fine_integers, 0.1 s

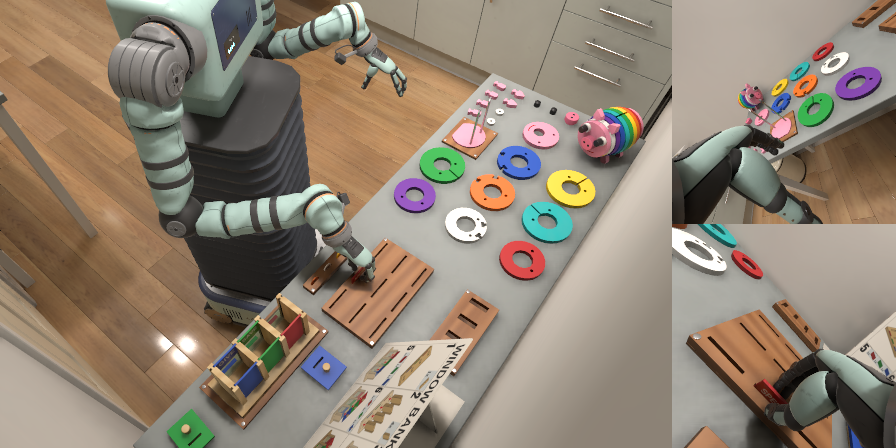R 406 -273 35, 0 0 -100, 92 -39 0, 16, tips 13 25 104, 18 53 105, 4 53 106. L 342 216 139, 0 0 -100, -100 0 0, 81, tips 13 10 103, 18 -89 104, 3 -90 105. Base. Camera 535 -814 1023, -18 54 -82, 96 28 -3
40624,-27327,3468,26225,17291,-44,1584,1291,2486,10422,1804,5323,10545,384,5336,10575,34165,21641,13884,22204,-22203,-19,8060,1269,1034,10331,1784,-8904,10426,344,-8953,10525,0,0,0

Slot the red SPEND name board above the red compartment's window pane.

40622,-27303,3398,26226,17288,-49,1371,1289,2691,10422,1805,5070,10545,385,5039,10523,34164,21630,13886,22205,-22204,-14,8060,1270,1034,10331,1784,-8904,10426,344,-8953,10525,1,1,2
